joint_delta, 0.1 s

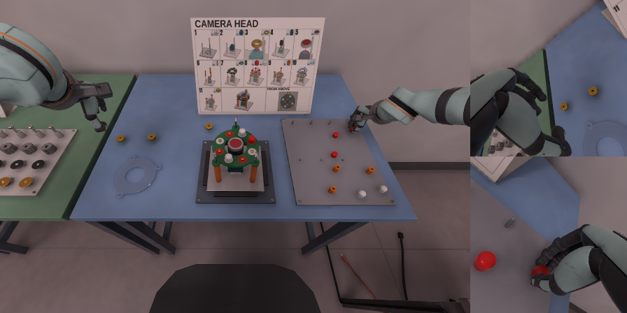R joints 92 72 -116 85 -124 31 -121, 592 -401 22, -1 0 -100, 98 -17 -1, 11, tips 13 27 105, 21 50 106, 5 52 106. L joints 92 91 -76 133 96 -95 116, 447 284 203, 0 0 -100, -94 -34 0, 25, tips 13 -13 91, 13 -66 91, 5 -36 63. Torso joints 251. Base. Head 0 48. Camera 132 0 508, 58 0 -82, 0 -100 0

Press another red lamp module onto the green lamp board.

R534519498545494531491489t501509498i499496499m499495498 L500501500501500500500501t500500500i500500500m500500500 B500500500 E500500
